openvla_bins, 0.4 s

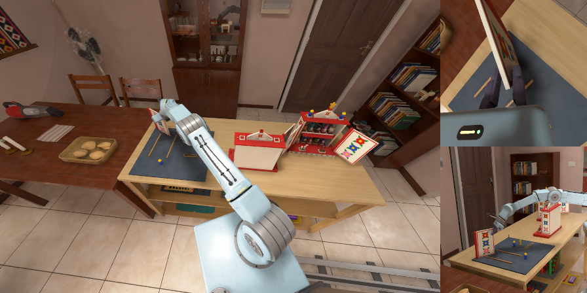R -371 -186 954, -50 13 86, 69 -53 48, 21. Base. Head -19 49. Camera 770, 0 -66 -76

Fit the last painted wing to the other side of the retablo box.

119 138 123 119 139 125 74 128 128 128 128 128
